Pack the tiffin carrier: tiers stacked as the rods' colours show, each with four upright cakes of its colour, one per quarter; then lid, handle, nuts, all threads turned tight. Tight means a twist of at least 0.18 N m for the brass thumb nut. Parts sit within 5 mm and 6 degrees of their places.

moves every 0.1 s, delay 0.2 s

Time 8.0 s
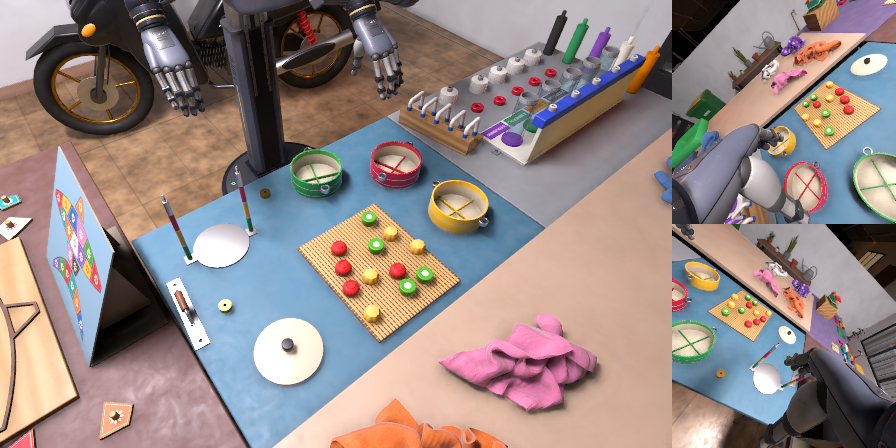C549 R421627453500600500555500416096t515488623i521606624m504606625r487607622l472604602e356533513 L521631472500600500445500584096t515512623i521394624m504394625r487393622l472396602e550611556

hold
Re492508499
Re479522498
Re472532497
Re473536497
Re476538497
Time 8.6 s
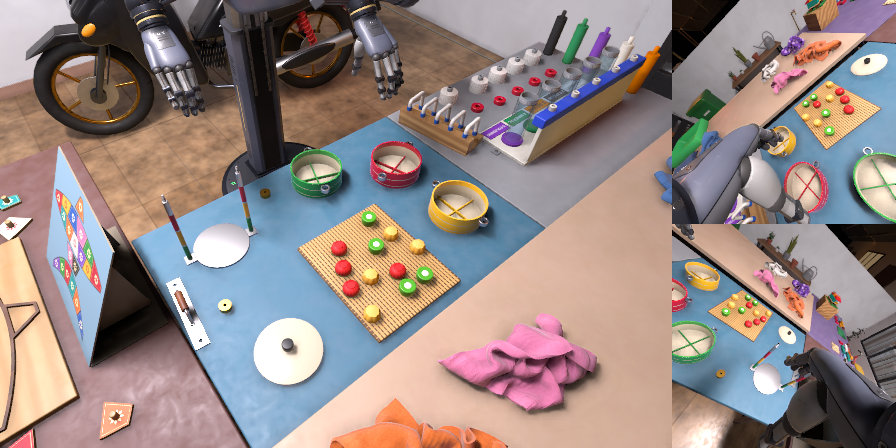C549 R422627453500600500555500416096t515488623i521606624m504606625r487607622l472604602e352537513 L521631472500600500445500584096t515512623i521394624m504394625r487393622l472396602e550611556

Re479539496
Re481540496
Re485540496
Re489537496
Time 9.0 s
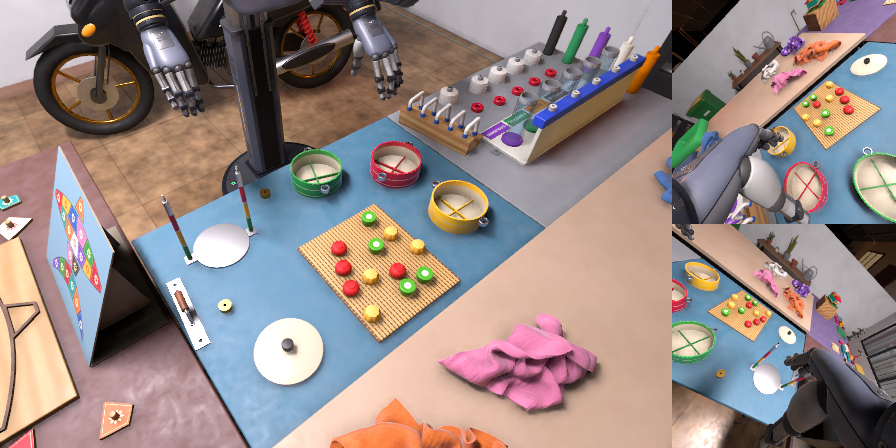C549 R421627453500600500555500417096t515488623i521606624m504606625r487607622l472604602e341553511 L521631472500600500445500584096t515512623i521394624m504394625r487393622l472396602e550611556

R502501501500499500500t500505501i500495501m500494500r500494500l500496502e492533496
R509506504499496500500t500512501i500488501m500488500r500488500l500491505e497527493
R517512507498493499500t500512501i500487501m500488500r500488500e501526490
R524518510497490498500t500512500i500489500m500488500r500488500l501494503
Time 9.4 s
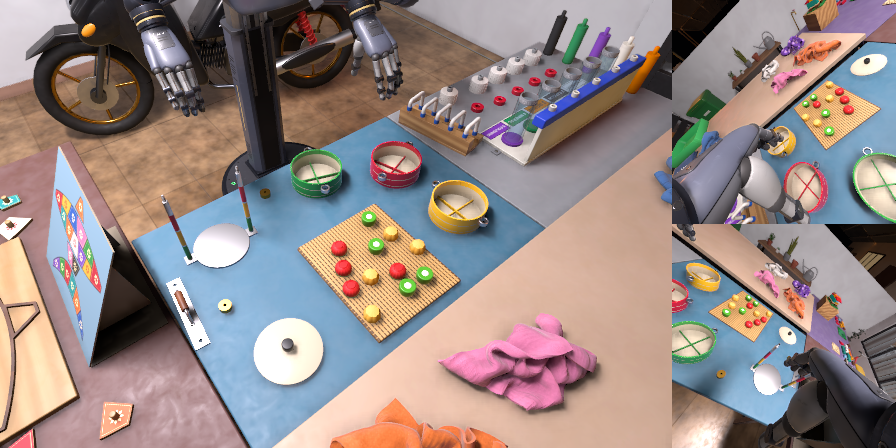C549 R422628453500600500556500417096t515491624i521602625m504603625r488603622l472602604e336569510 L521631472500600500445500584096t515512623i521394624m504394625r487393622l472396602e550611556

R530523513497487497500t500512500i500489500m500488500r500488500l501491503
R535528515497485497500t500512500i500489500m500488500r500488500l501490502
R537530515496484496500t500512500i500489500m500488500r500488500l500489501
R538531515496483496500t500511500i500488500m500488500r500488500l500488500
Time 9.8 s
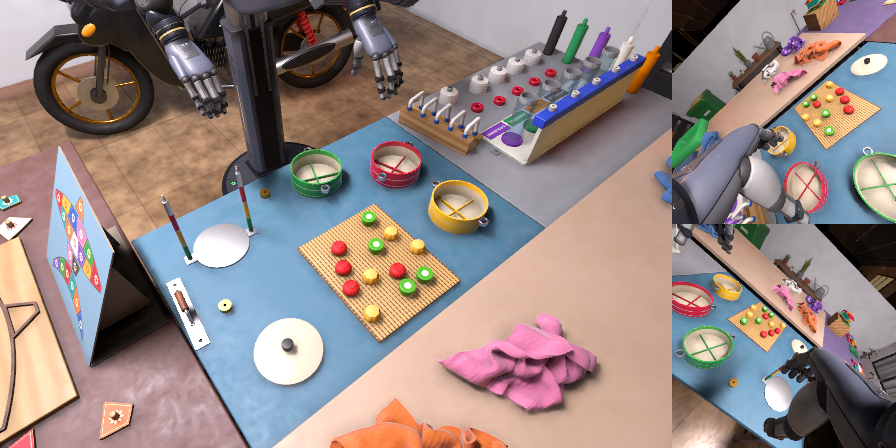C549 R433636458504600496569495428063t515507624i521585626m504586625r488586622l473590609e338585504 L521631472500600500445500584096t515512623i521394624m504394625r487393622l472396602e550611556

R538531515496483496500t500510500i500488500m500488500r500488500l500488500
R538533515497484495500t500509500i500494500m500493500r500495500l500488500
R536534515498485495500t500507500i500494500m500495500r500495500l500495500
R535535514498485495500t500503500m500497500r500497500l500497500
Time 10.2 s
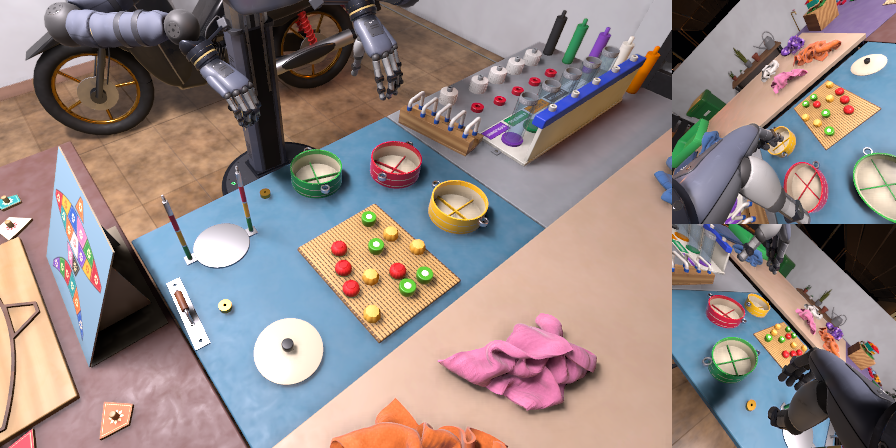C549 R450650464511599493584487447035t515521625i521571626m504571625r488571622l473575609e345612501 L521631472500600500445500584096t515512623i521394624m504394625r487393622l472396602e550611556

R533536513498485495500i500498500m500499500
R531538513498486496500t501507498i500495499m500497499
R528538511498488496500t500502500i500500499m500499500l500499500
R521535508499491496500i500501500
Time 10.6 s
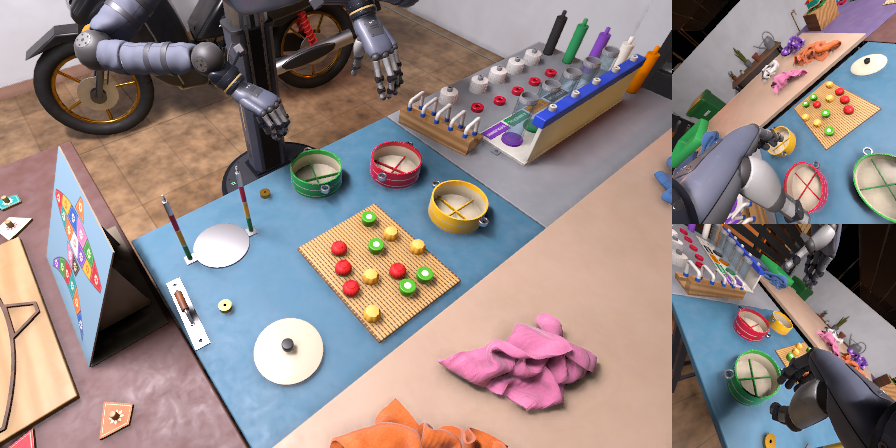C549 R465665470520598494592479468027t515526624i521567626m504568625r488568622l473570609e355628501 L521631472500600500445500584096t515512623i521394624m504394625r487393622l472396602e550611556

R514531506500494498500
R507524503500497499500
R502516501
R499509500
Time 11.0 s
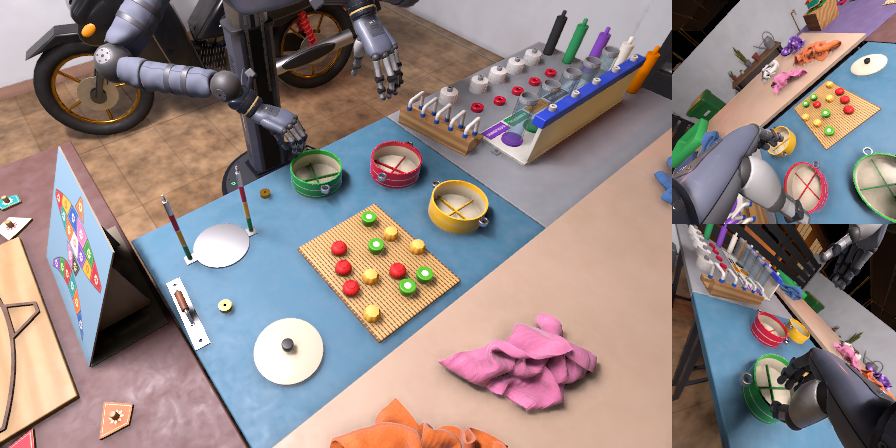C549 R473680474524597495595476480025t515527624i521567625m504567625r488568622l473569609e362636502 L521631472500600500445500584096t515512623i521394624m504394625r487393622l472396602e550611556

hold
R500500500
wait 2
R500507500500499500500t500502500i500498500m500498500r500498500l500498500
R500515500t500505500i500495500m500495500r500495500l500495500
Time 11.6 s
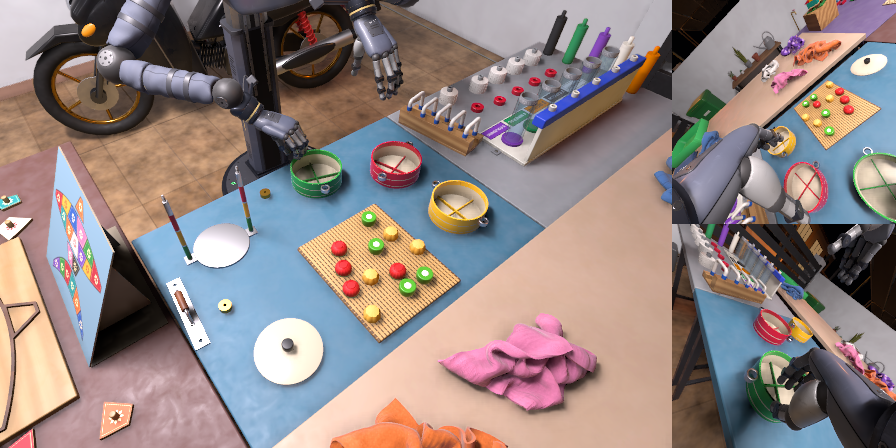C549 R474683474524597495595475480025t515527625i521567625m504567625r488568622l473569609e363638503 L521631472500600500445500584096t515512623i521394624m504394625r487393622l472396602e550611556

R500520500t500505500i500494500m500495500r500495500l500495500
R500521500t500505500i500494500m500495500r500495500l500495500
R500517501t500505500i500494500m500495500r500495500l500495500
R499512501t500505500i500494500m500495500r500495500l500495500
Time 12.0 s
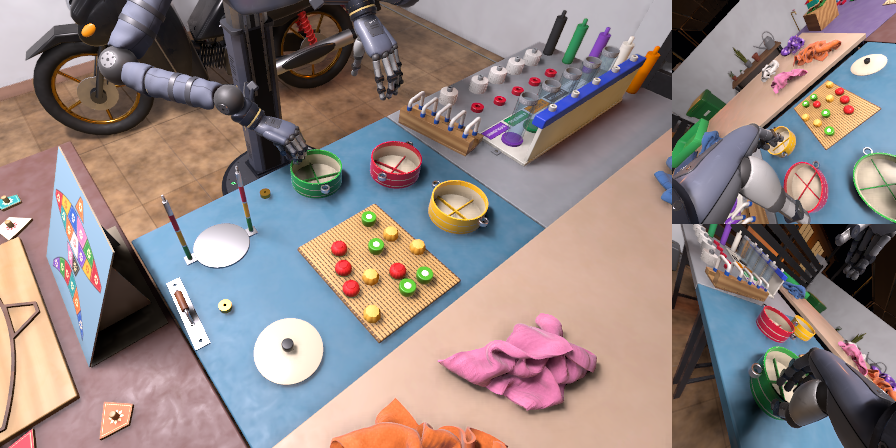C549 R474689474524597495595475481017t515531625i521563626m504563625r488564622l472565609e364639504 L521631472500600500445500584096t515512623i521394624m504394625r487393622l472396602e550611556

R499506500t500505500i500494500m500495500r500494500l500495500
R500502500t500505500i500499500m500494500r500494500l500495500
Rt500505500m500494500r500494500l500495500
Rt500508497i500494498m500498499r500494500l500499500
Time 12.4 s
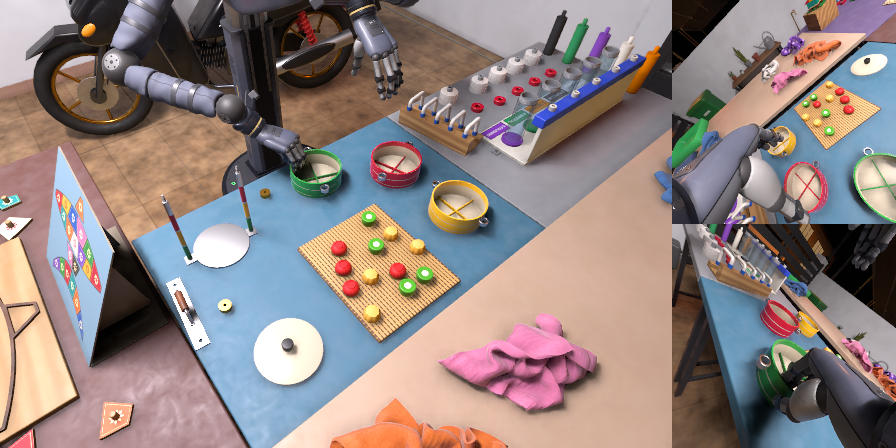C549 R473694474524597495595475481005t515537625i521556626m504557626r488557622l472559609e364641505 L521631472500600500445500584096t515512623i521394624m504394625r487393622l472396602e550611556

Rt502523490i499484494m500496497l501498499
Rt504535480i498476489m501493495l501497499
Rt505538477i498474487m501492495r501493497
Rt504538477i498474487m500492495r501492496
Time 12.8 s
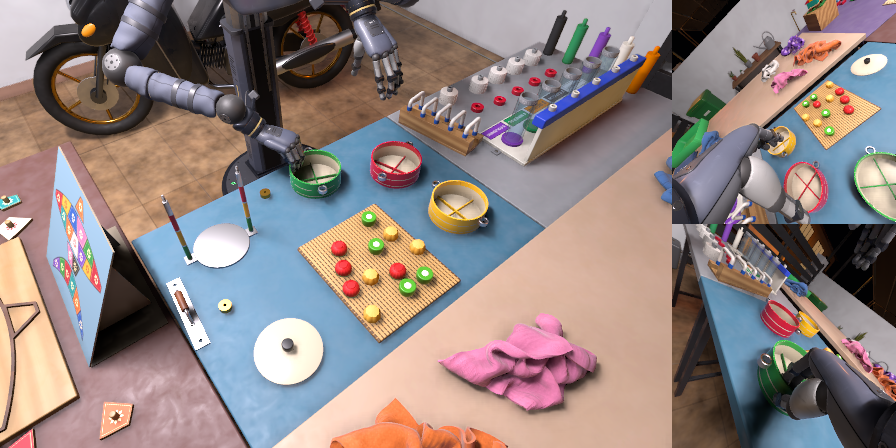C549 R473694474524597495595475481000t516540624i521556626m504552624r487551622l472556609e364641505 L521631472500600500445500584096t515512623i521394624m504394625r487393622l472396602e550611556

Rt503537478
Ri498473487m500492496
hold
hold
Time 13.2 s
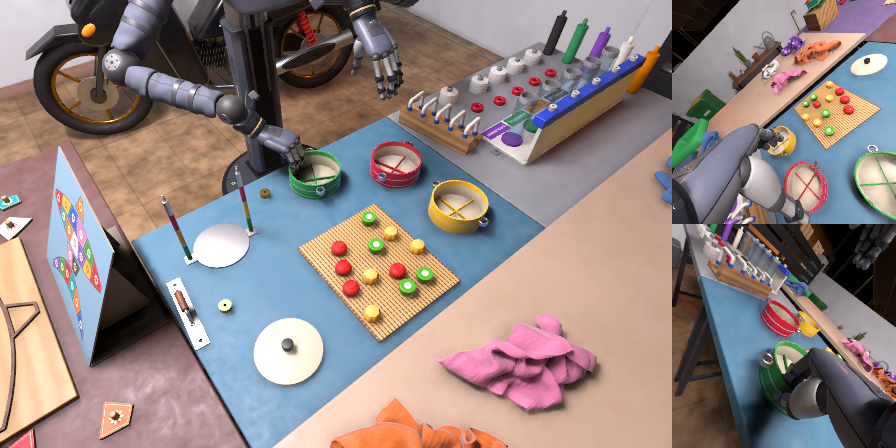C549 R473694474524597495595475481000t517542623i520555626m503550623r487549622l473554609e365641505 L521631472500600500445500584096t515512623i521394624m504394625r487393622l472396602e550611556

hold
R500498500
hold
hold
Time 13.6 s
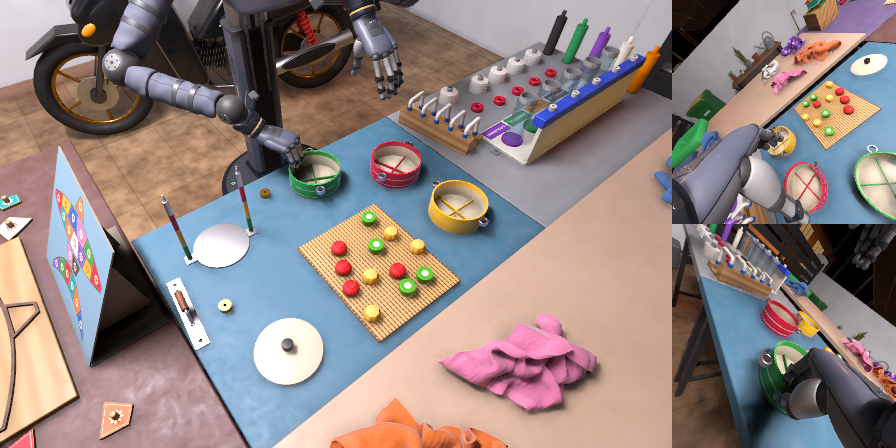C549 R473694474524597496595475481000t517542624i521555626m503550623r487548621l473554609e365641505 L521631472500600500445500584096t515512623i521394624m504394625r487393622l472396602e550611556

Rt502537478m501494497l499499500
hold
R500494500
R500484500
R501473497499501500500
R502464493499503500500t500536479i498473486r502494497l499498499
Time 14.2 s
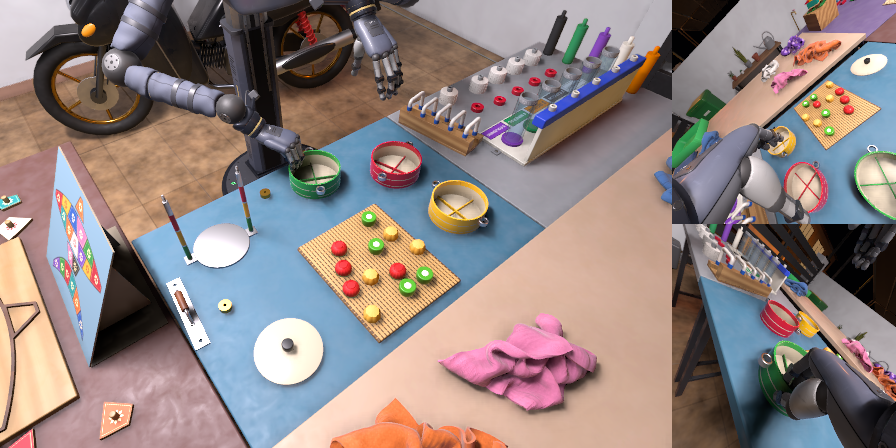C549 R473693474524597496595475481000t517542624i521555626m503550624r487548621l472554609e364641505 L521631472500600500445500584096t515512623i521394624m504394625r487393622l472396602e550611556

R504458486500505499500t497534479i497472485r502494497
R505456478500508499500t495533480i498471485l500498500
R506456472500511500500t493532480i498471484r501496498l501499500
R506457469500512500500
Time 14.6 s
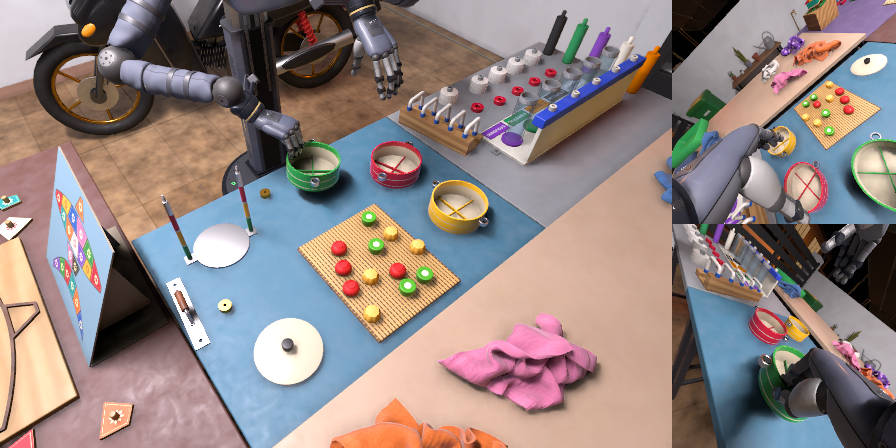C549 R474679470524597494594475477000t522545622i520556626m503549623r488546621l472553608e364638502 L521631472500600500445500584096t515512623i521394624m504394625r487393622l472396602e550611556

R504459468500514500500t491531481i498470484l501499500
R501461466499515500500
R498461465499516499500
R495463466499518499500t490531481
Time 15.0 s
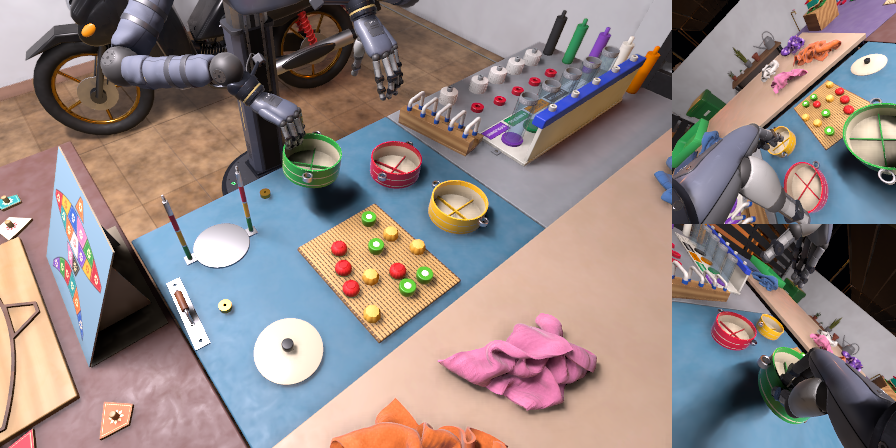C549 R477661457522597490588476460000t523545622i521556626m503549623r488546620l473552609e370635496 L521631472500600500445500584096t515512623i521394624m504394625r487393622l472396602e550611556

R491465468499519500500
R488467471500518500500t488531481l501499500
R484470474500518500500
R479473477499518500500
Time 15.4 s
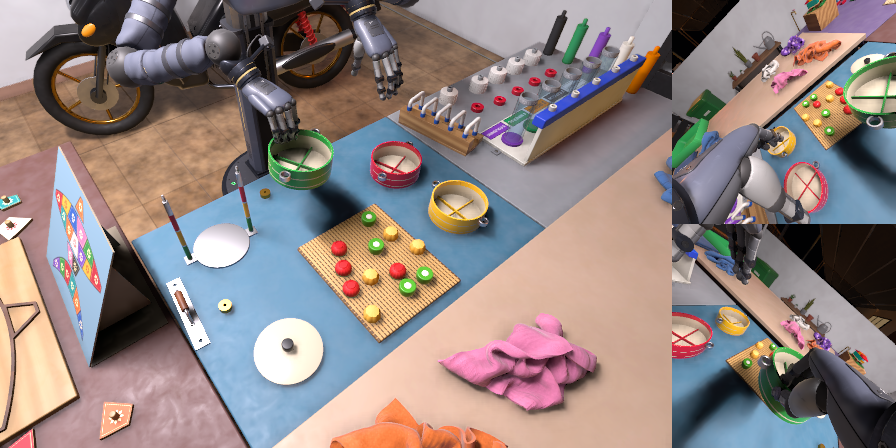C549 R475645442520597484575475439000t522545622i520556626m503549623r488546620l473552609e376633490 L521631472500600500445500584096t515512623i521394624m504394625r487393622l472396602e550611556

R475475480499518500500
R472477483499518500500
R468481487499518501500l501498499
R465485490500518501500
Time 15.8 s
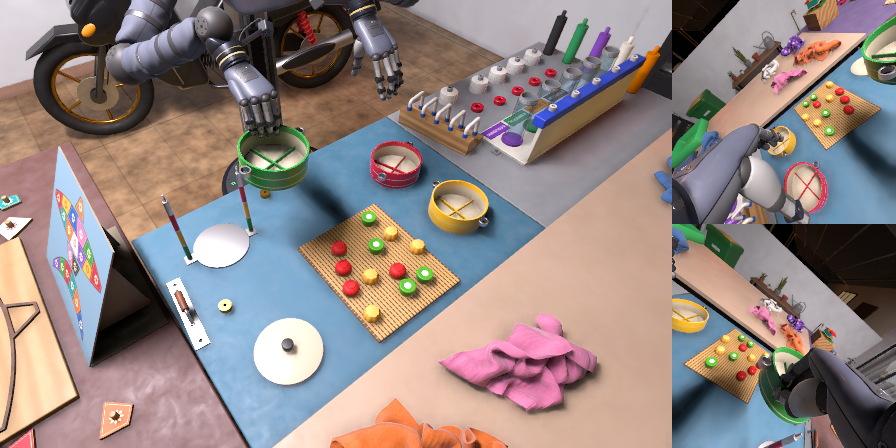C549 R466633431515597480556475421000t522545622i520556626m503549623r488546620l474551609e378629487 L521631472500600500445500584096t515512623i521394624m504394625r487393622l472396602e550611556

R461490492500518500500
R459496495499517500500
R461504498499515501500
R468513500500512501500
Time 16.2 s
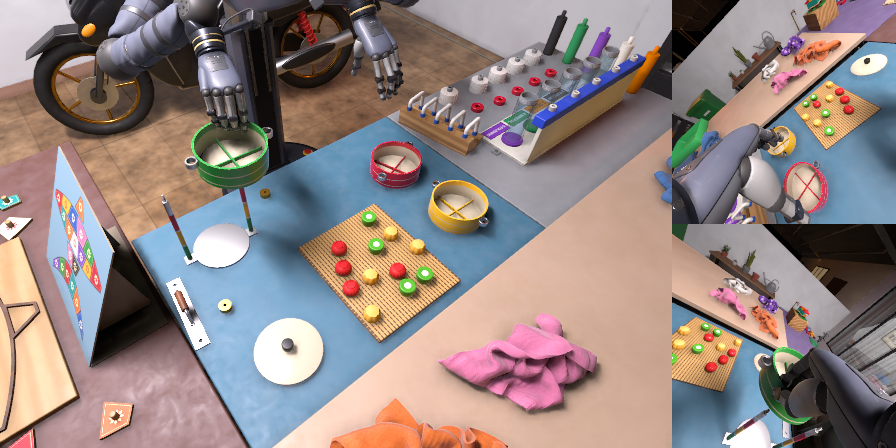C549 R451627426509597477533475409000t522545622i520556626m503549623r488546620l474550609e373625487 L521631472500600500445500584096t515512623i521394624m504394625r487393622l472396602e550611556

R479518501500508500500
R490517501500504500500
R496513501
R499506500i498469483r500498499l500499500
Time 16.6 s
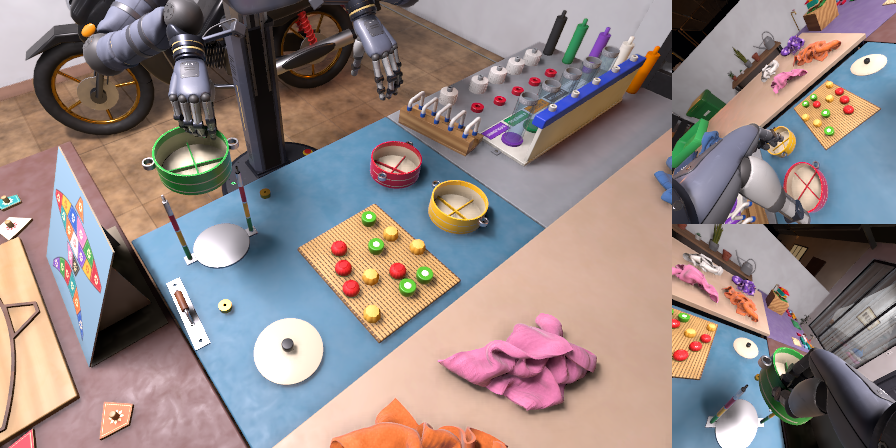C549 R437632425505597475516475404000t522545622i520556626m503549623r488546620l474550608e364625492 L521631472500600500445500584096t515512623i521394624m504394625r487393622l472396602e550611556

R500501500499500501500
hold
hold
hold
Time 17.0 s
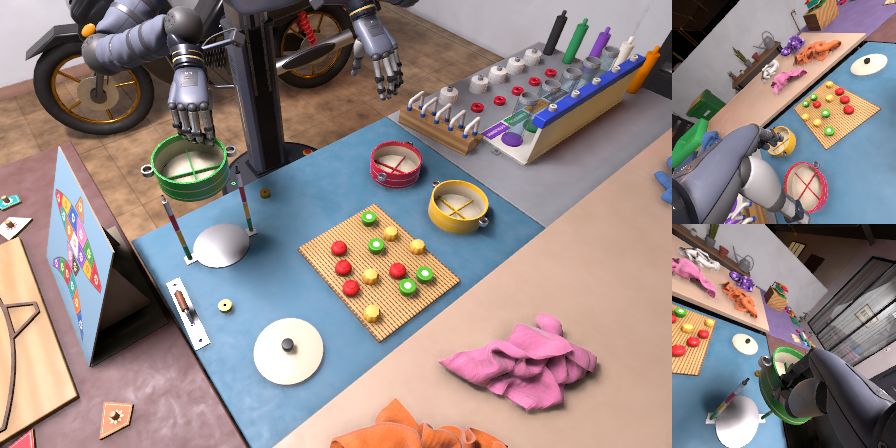C549 R436635425504597475515475404000t522545622i520556626m503549623r488546620l474550609e363626493 L521631472500600500445500584096t515512623i521394624m504394625r487393622l472396602e550611556

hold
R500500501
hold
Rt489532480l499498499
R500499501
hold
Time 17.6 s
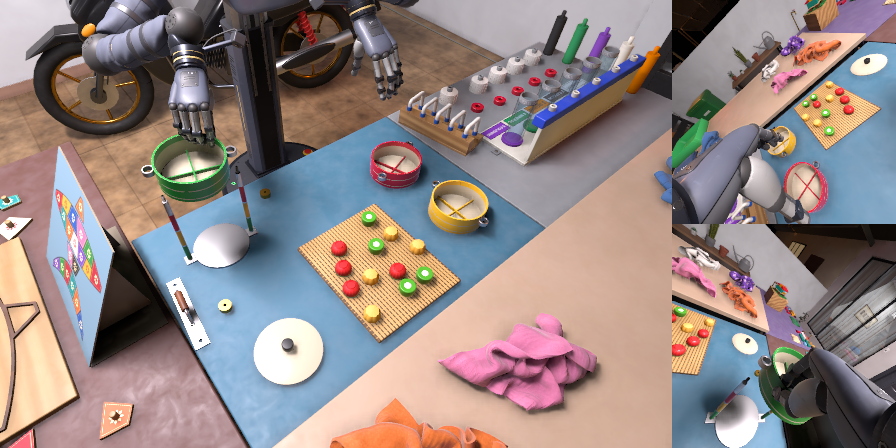C549 R436636425504597475515475404000t522545622i520556626m503549623r488546620l473550609e363626494 L521631472500600500445500584096t515512623i521394624m504394625r487393622l472396602e550611556

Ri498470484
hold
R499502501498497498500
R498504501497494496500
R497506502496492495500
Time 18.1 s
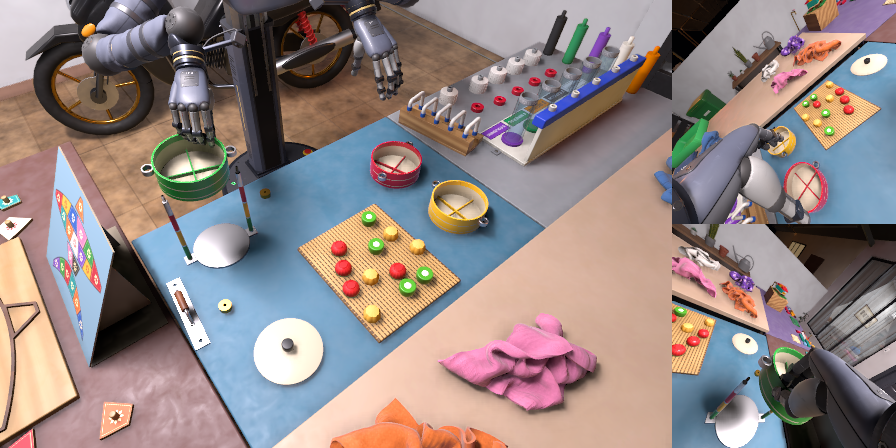C549 R436636426504597475515475404000t522545622i520556626m503548623r488546620l473550608e363626494 L521631472500600500445500584096t515512623i521394624m504394625r487393622l472396602e550611556

R498509502496492495500
R499519501497495497500
R500528500
R500527500499499500500
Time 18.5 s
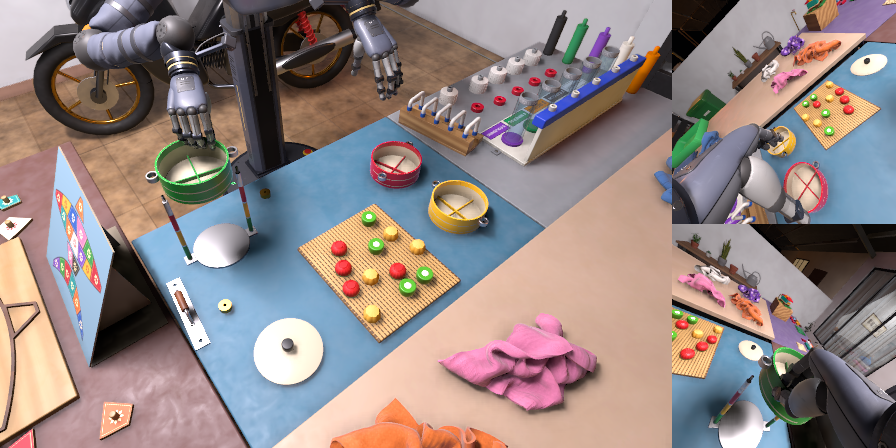C549 R435639426513595472523470407000t522545622i520556626m503548623r488546620l473550608e356626499 L521631472500600500445500584096t515512623i521394624m504394625r487393622l472396602e550611556

R500519501
R500509501
R500503501
R500501500500500500500r501499500l501498499
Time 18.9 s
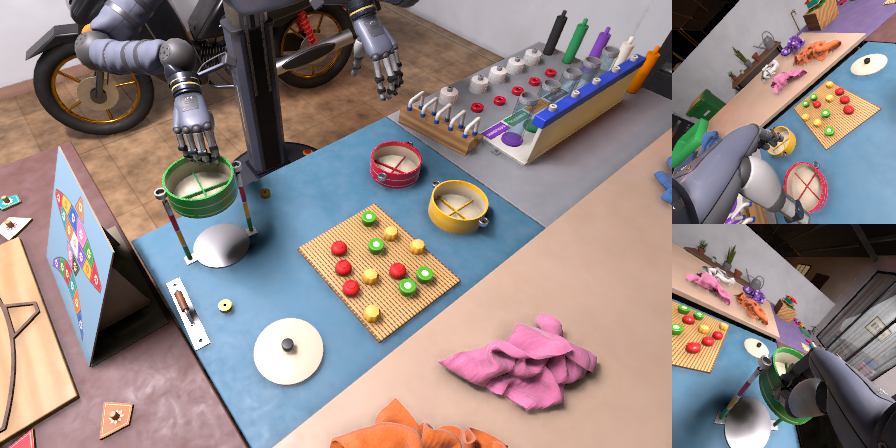C549 R435649426514595471525468408000t522545622i520556626m503548623r488546620l473550608e354629503 L521631471500600500445500584096t515512623i521394624m504394625r487393622l472396602e550611556

R500500500
hold
hold
R500501501499498500500
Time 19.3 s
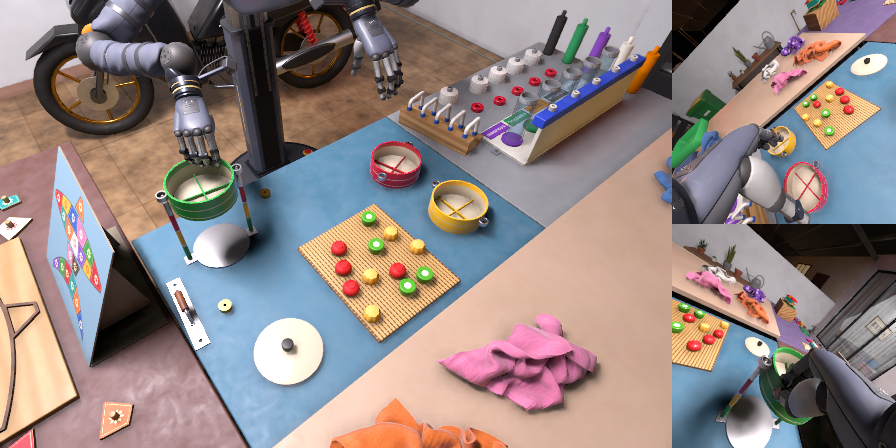C549 R435651426515595471525468408000t522545622i520556626m503548623r488546621l473550608e354630503 L521631472500600500445500584096t515512623i521394624m504394625r487393622l472396602e550611556

R499505501499497499500
R499514501
R500522501
R500531501
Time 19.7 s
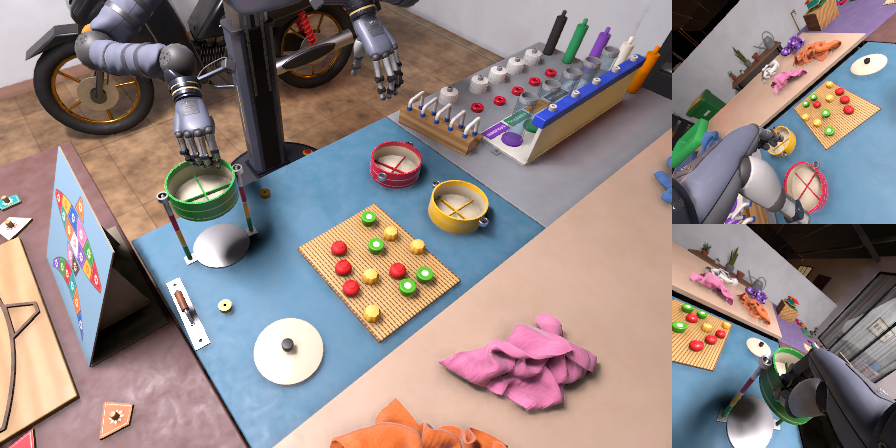C549 R435652426516594471526468409000t522545622i520556626m503548623r488546621l473550608e353629504 L521631472500600500445500584096t515512623i521394624m504394625r487393622l472396602e550611556

R500537500
R500540500
R500541501
R500539501i498469483m501496498l502498499e507514509
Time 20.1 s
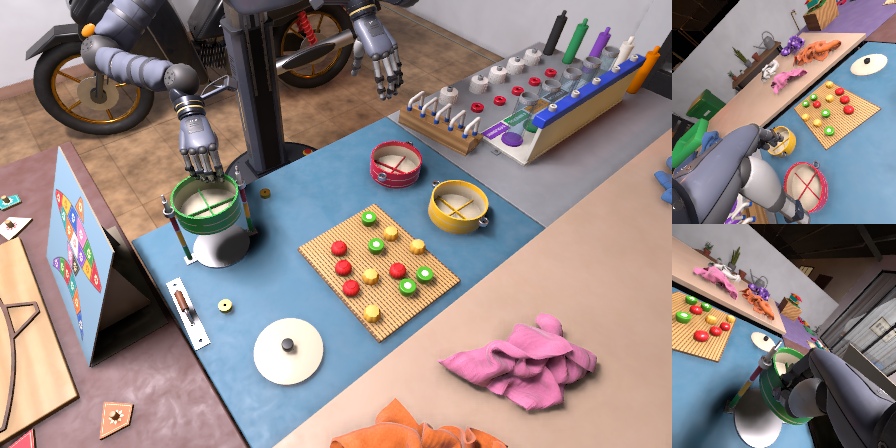C549 R435665426516594471527468409000t522545622i520556626m503548623r488546621l473549608e354635508 L521631472500600500445500584096t515512623i521394624m504394625r487393622l472396602e550611556

R500537501
R500532500
R500526501
R500518501
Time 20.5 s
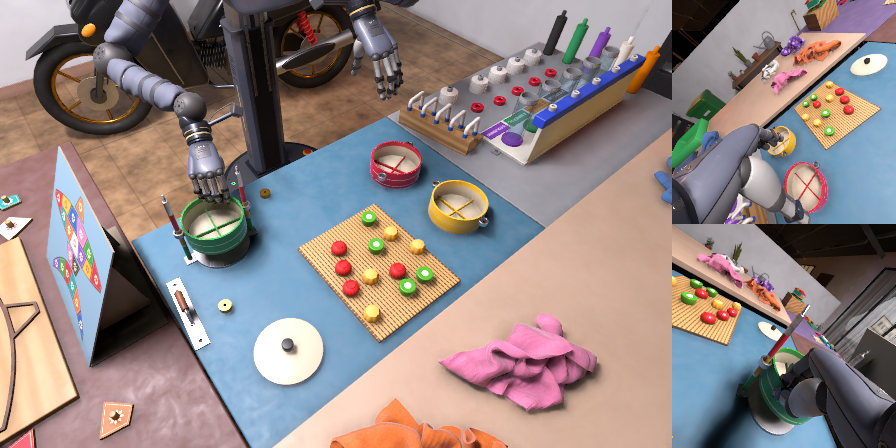C549 R435682426516594471527468409000t522545622i520556626m504549623r488546621l474549608e357641512 L521631472500600500445500584096t515512623i521394624m504394625r487393622l472396602e550611556

R500511501
R500505500
R500501500
R500500500
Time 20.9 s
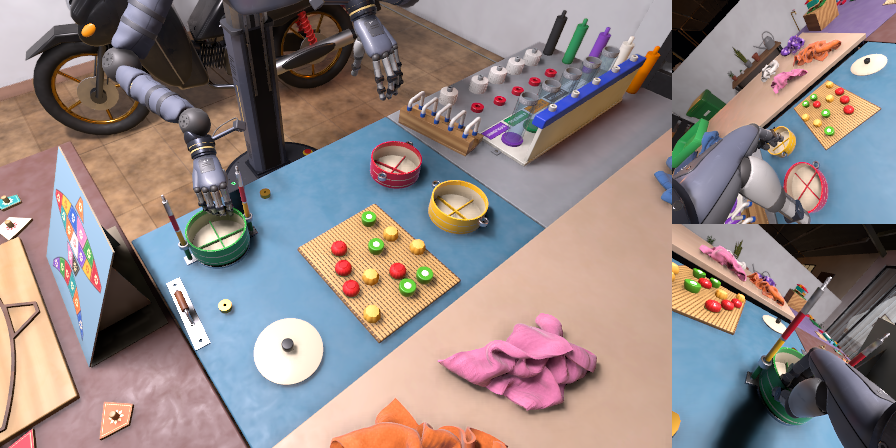C549 R435691426516594471527468409000t522545622i520556626m504549623r488546621l474549608e360645515 L521631472500600500445500584096t515512623i521394624m504394625r487393622l472396602e550611556

hold
hold
Rt494517492i499484493m500498499r500499500l500499500
R500499500t501500500i500499500m500499500r500499500l500501500
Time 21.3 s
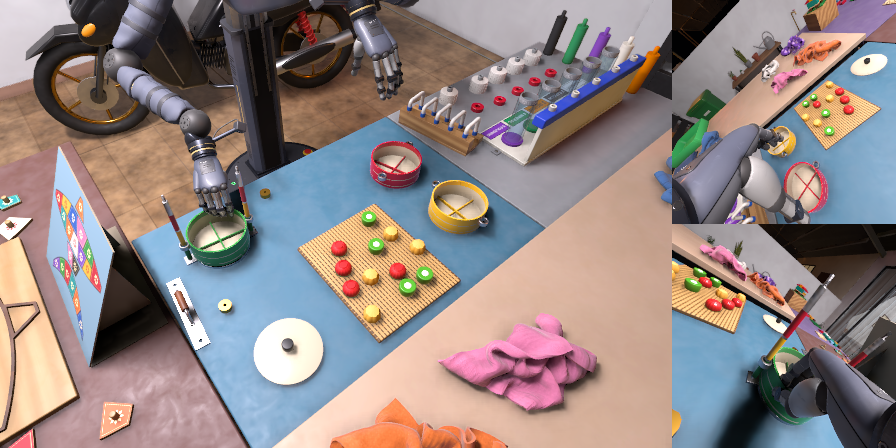C549 R435691426516594471527468409000t522545622i520556626m504549623r488546621l474549608e360645515 L521631472500600500445500584096t515512623i521394624m504394625r487393622l472396602e550611556

R500499500501500500500t500498500i500501500m500501500r500502500
R500497501t500497500i501502500m500503500r500504500l500503500
R500489501t499497500i500503500m500504500r500505500l500504500
R500479500t497491500i500507499m500510500r500508500l499510500
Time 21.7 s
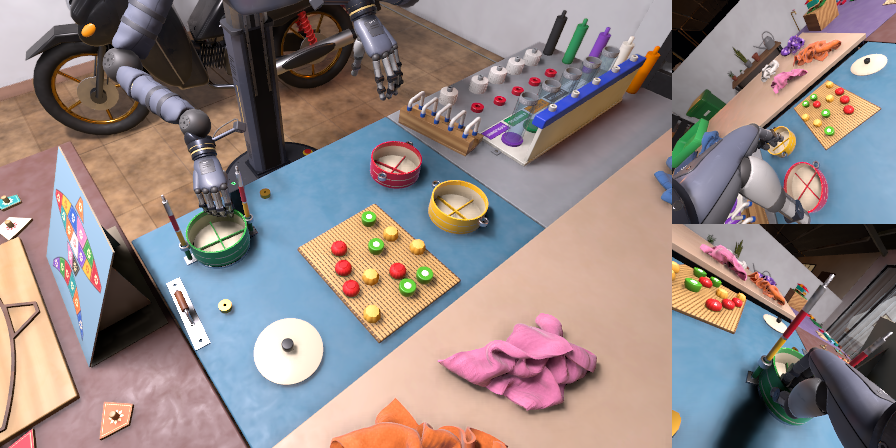C549 R435691426516595472527469409000t523543623i520558627m504550624r488547621l474550608e360645514 L521631472500600500445500584096t515512623i521394624m504394625r487393622l472396602e550611556

R500467500t495488501i501509498m500512501r500512500l499514501
R500457500t494490501i501505499m500510501r500509500l499511501
R500450500t495494501m500506501r499510501l499507501
R500446500t497497501i500499500e489475484
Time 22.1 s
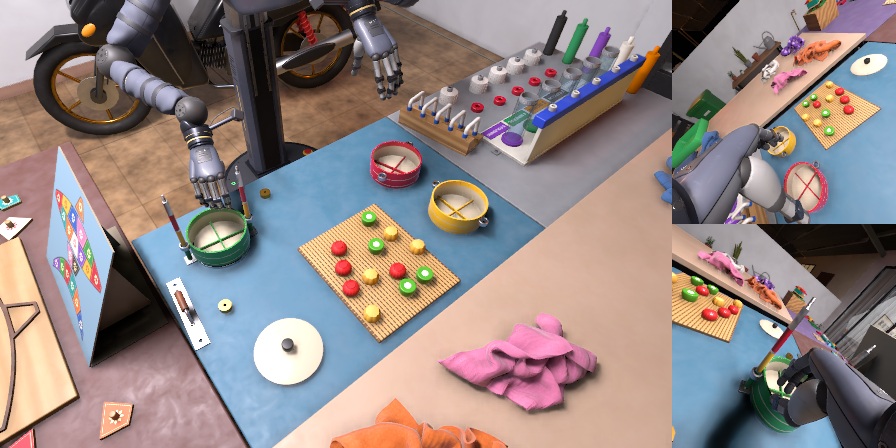C549 R435681426516595472527468409015t519533623i520566625m504561624r488558621l473563609e358642513 L521631472500600500445500584096t515512623i521394624m504394625r487393622l472396602e550611556

R501445500i500499500l500502500
R501445500
R500451500
R500458500
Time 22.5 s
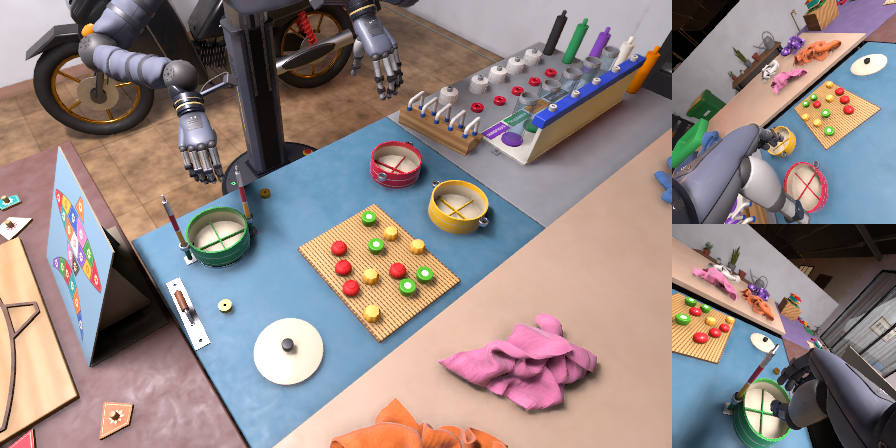C549 R435657426516595472527468409022t516529624i521566625m504565625r487565622l472568609e353632506 L521631472500600500445500584096t515512623i521394624m504394625r487393622l472396602e550611556

R500468500
R500478500
R500489500
R500496500
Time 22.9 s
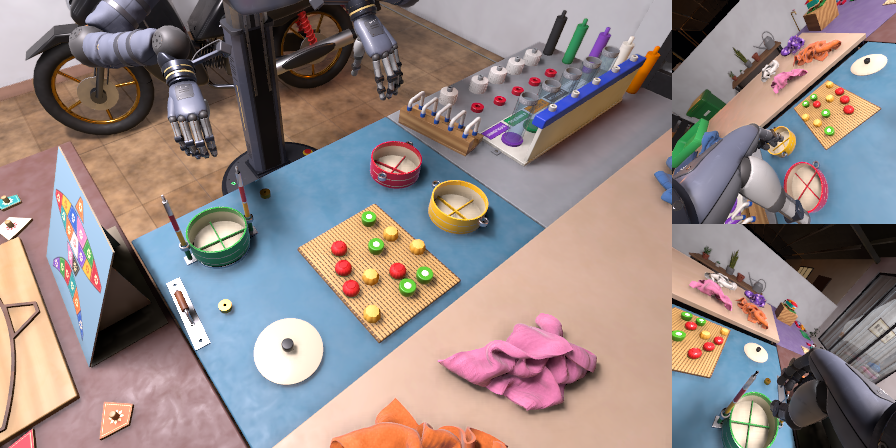C549 R435641426516595472527469409022t515528625i521565625m504565625r487566622l473568609e353625501 L521631472500600500445500584096t515512623i521394624m504394625r487393622l472396602e550611556

hold
hold
B501500500
B507500500
B519500500
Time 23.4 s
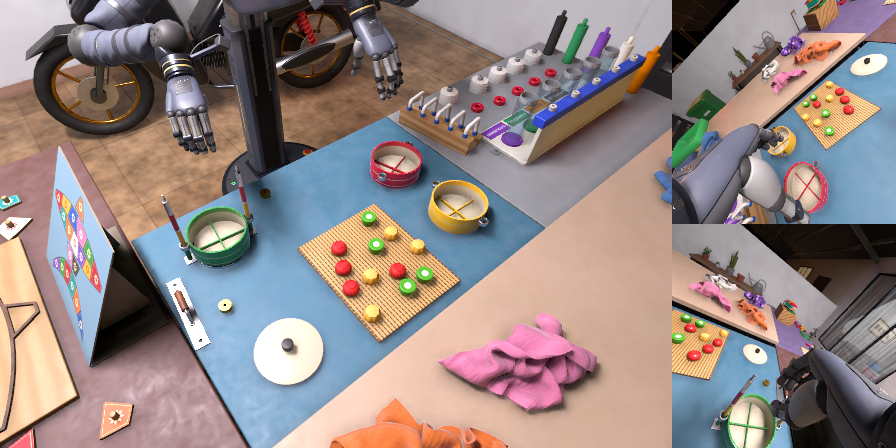C549 R435639426516595472527468409022t515528625i521565625m504565625r487566622l473568609e353624500 L521631472500600500445500584096t515512623i521394624m504394625r487393622l472396602e550611556

B533500500
B546500501
B555500501
B560500501
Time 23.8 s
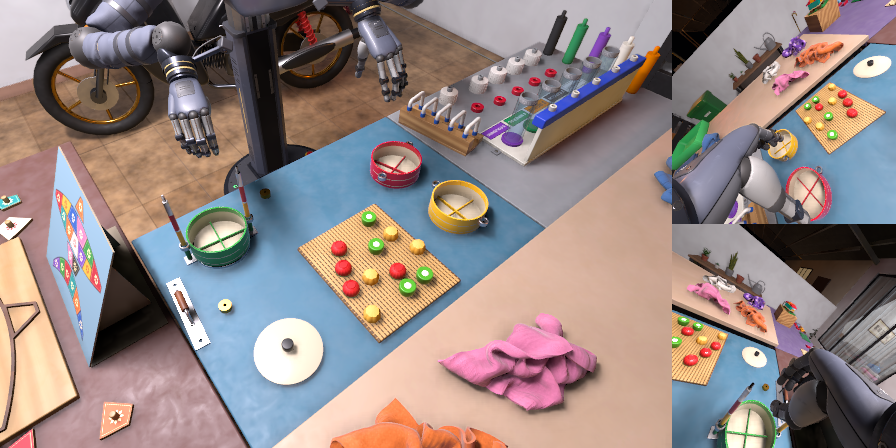C549 R439638421517594471527468409022t515528625i521565625m504565625r487566622l473568609e357624494 L525630466500600499445501584096t515512623i521394624m504394625r487393622l472396602e554611549

B562500501
B561500501
B556500501
B548500501
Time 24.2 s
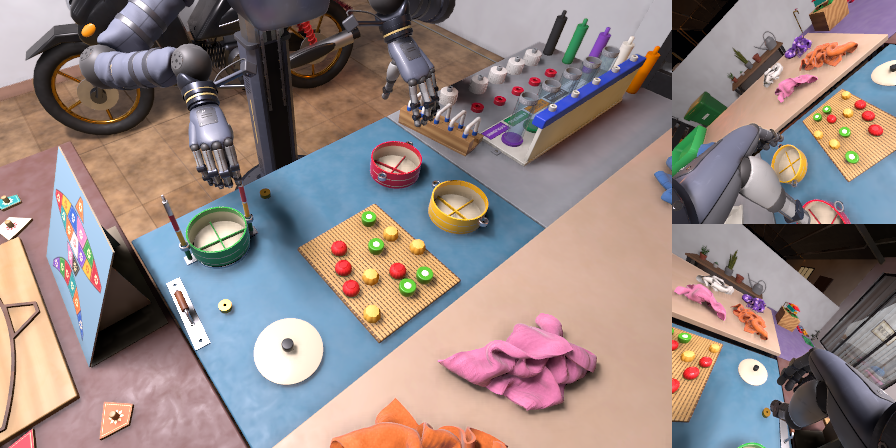C549 R454639399516595472527469409022t515528625i521565625m504565625r487566622l473568609e371624473 L540631445500600500445500583096t515512623i521394624m504394625r487393622l472396602e568611529

B538500500
R498498503499500500500 B525500500
B511500500
hold
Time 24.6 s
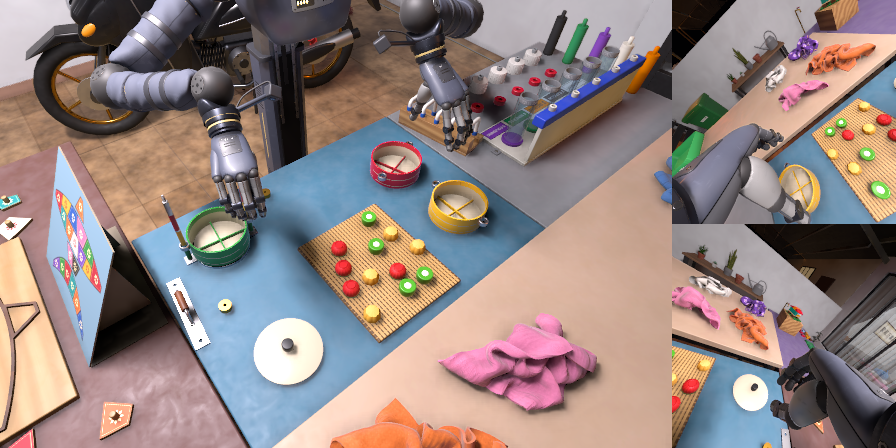C549 R466640380516595472527469409022t515528625i521565625m504565625r487566622l473568609e383624455 L552632426500600500445499583096t515512623i521394624m504394625r487393622l472396602e580611511

hold
hold
R501501499
hold
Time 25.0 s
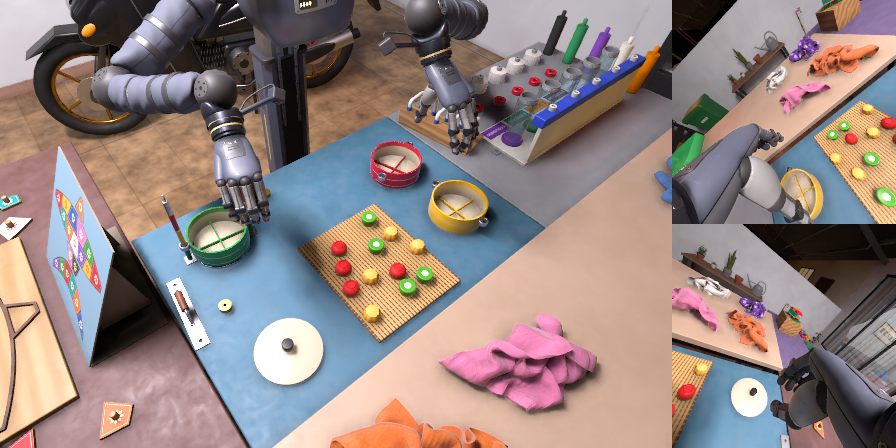C549 R467639379516594471527468409022t515528625i521565625m504565625r487566622l473568609e385624453 L553631425500600500445500583096t515512623i521394624m504394625r487393622l472396602e582611509

hold
hold
hold
Rt499496500i500505501m500498499r500500499
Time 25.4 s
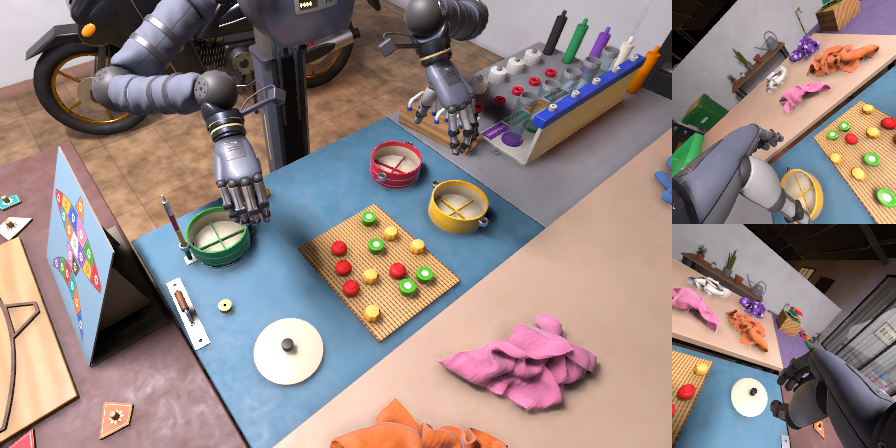C549 R467639379516595472527468409022t515528625i521565625m504565625r487566622l473568609e385624453 L553631425500600500445500583096t515512623i521394624m504394625r487393622l472396602e581611509

Rt499485502i498517503m501486488r501492495l501496499
Rt499471501i496530501m502479470r502477477l504481490
Rt500466498i495532497m502483457r503474456l507471471
Rt501474496i497522495m501494465r502485456l505479460
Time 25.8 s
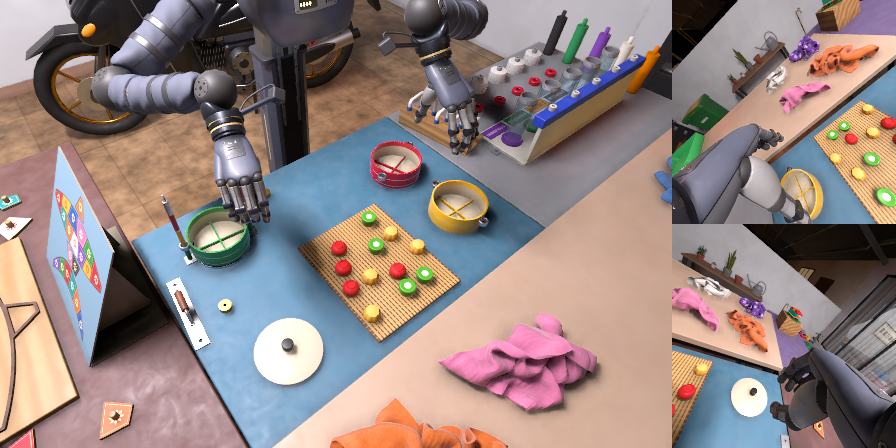C549 R467639379516595472527468409028t515523625i520572627m504560621r488563620l473567609e385624453 L553631425500600500445500583096t515512623i521394624m504394625r487393622l472396602e581611509

Rt501486497i498510497m501500482l502491466
Rm500500494
Rm500500498r500500497l500500495
R501500500t500508502i500497501r500501496l500501496
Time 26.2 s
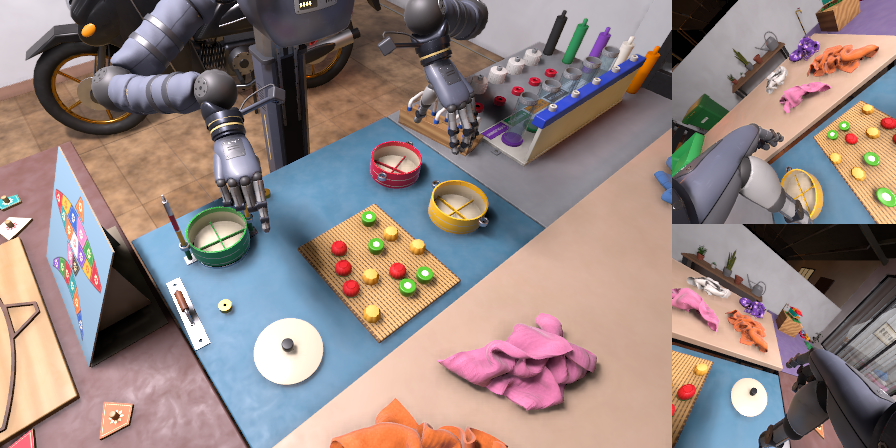C549 R467639379516594472527468409070t515489623i516605624m506544576r490539571l479539568e385624453 L553631425500600500445500583096t515512623i521394624m504394625r487393622l472396602e581611509

R508503500500497502500t500517502i500489502
R516506499500494504500i500489501
R526510498500491506500t500511500i500487500l500500499
R534514498500488508500t500508499i500489499
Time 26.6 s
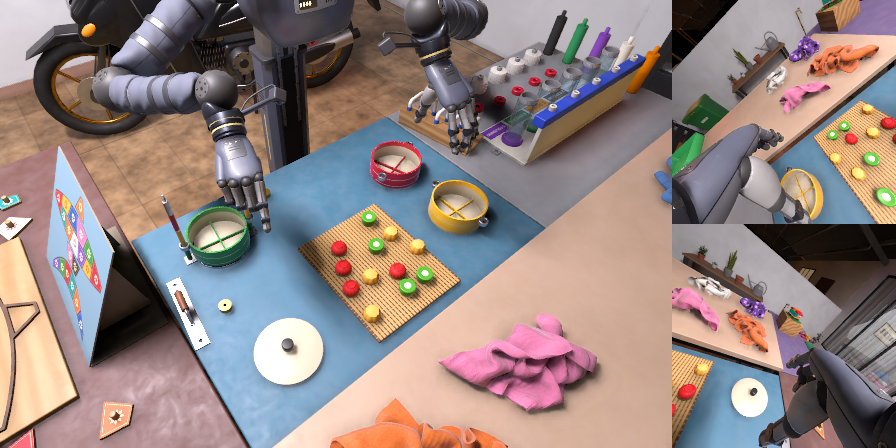C549 R468640379516595472529468410062t515496625i515601625m506544574r490540566l479539561e386625452 L553631425500600500445500583096t515512623i521394624m504394625r487393622l472396602e582611509

R540517498500486510500t500509499i500488500
R543519498499485511500t500510499i500490500m500500499l500500499
R545520498498484511500t500502500i500497500m501500500
R545521498498484510500t500507500i500491500m500500499
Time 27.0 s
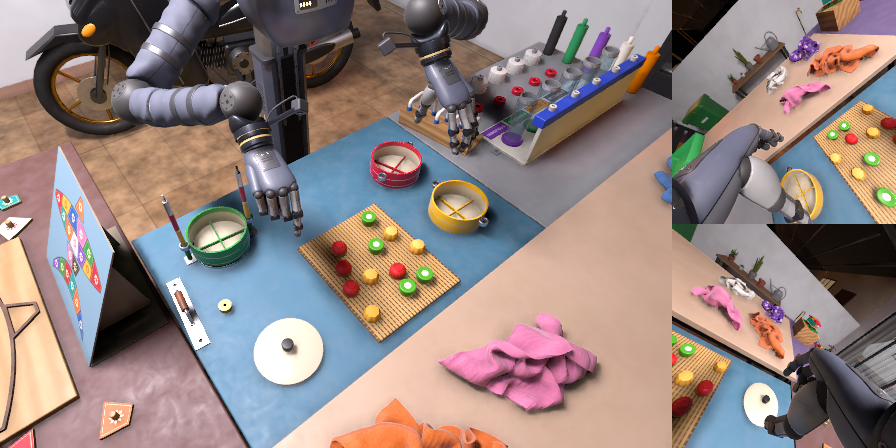C549 R482646378509596474547473416039t515510624i515584625m506544574r490540566l479539560e397629446 L553631425500600500445500583096t515512623i521394624m504394625r487393622l472396602e582611509

R544521498497484510500t500499500i500501500m500500501
R544522499496484510500l500500501
R544523499495484509500i500504500
R544525499495484509500
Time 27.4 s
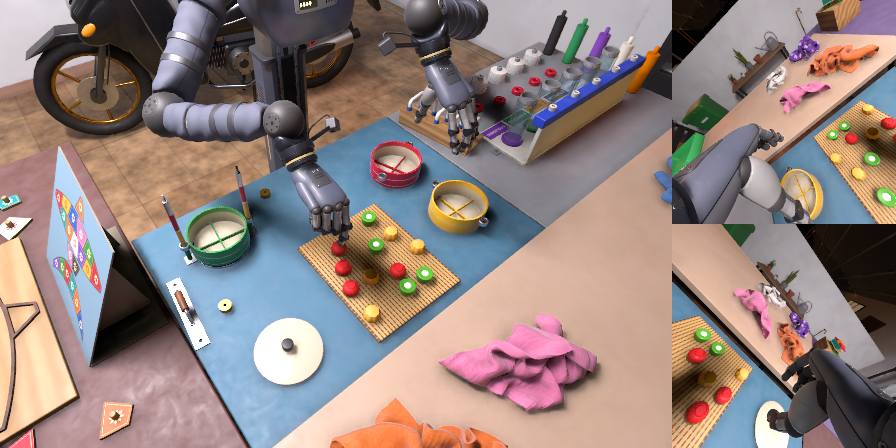C549 R501655377499596472569480431028t515516624i515576625m506544574r490540566l478539559e413633441 L553631425500600500445500583096t515512623i521394624m504394625r487393622l472396602e581611509

R544527499494484509500
R543528499494484509500m500500499
R543531499493484508500
R541533499493485507500
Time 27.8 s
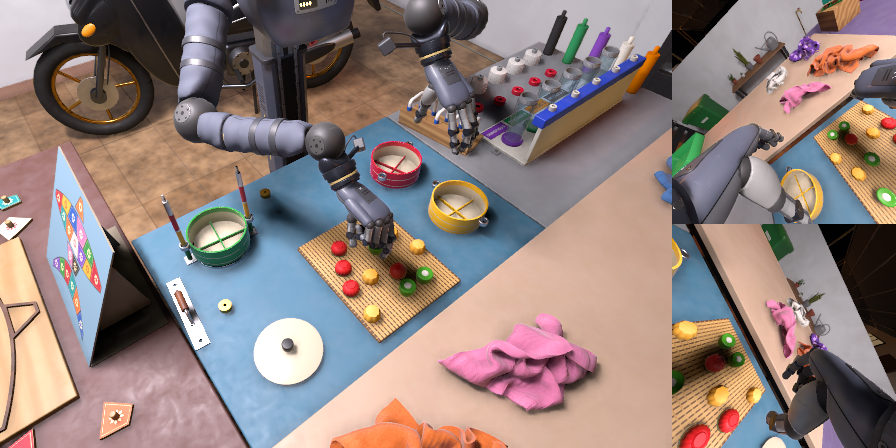C549 R520666377493593464586487451033t515513624i515580625m506544575r490540566l478539560e430634438 L553631425500600500445500583096t515512623i521394624m504394625r487393622l472396602e581611509

R534535500493487505500
R526534500495490504500
R515528500497494502500
R506520500
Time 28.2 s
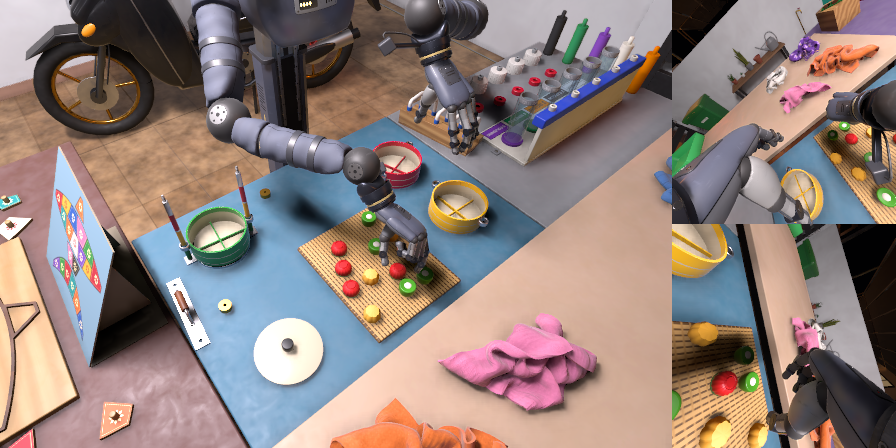C549 R537680376492588453596494472034t515513624i515580625m506544574r490540566l478539560e446635439 L553631425500600500445500583096t515512623i521394624m504394625r487393622l472396602e581611509

R500513500
R499506500
hold
hold
